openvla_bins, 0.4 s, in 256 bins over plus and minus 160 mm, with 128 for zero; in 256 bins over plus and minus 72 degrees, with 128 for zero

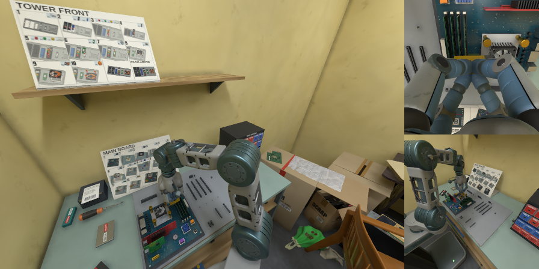R -141 299 650, -1 86 50, -97 -13 21, 0, tips 0 -9 156, 9 0 157, 0 10 156, -10 0 156. Base. Camera 739, 0 -88 -48

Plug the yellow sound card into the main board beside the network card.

109 152 58 127 128 128 0 129 128 127 128 128 129 129 128 128 128 128 128 128 128 128
